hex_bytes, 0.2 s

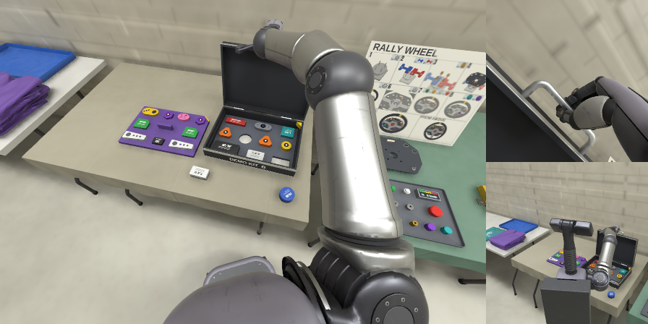R 97 323 698, 16 80 58, 21 -60 77, 0, tips 13 41 102, 17 46 105, 4 37 102, -8 36 47. Base. Head -14 57. Camera 661, 0 84 54, 100 0 0

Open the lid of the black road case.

80388F8B87B18067FEFFF800800800800800800800800800800800800800800800800800
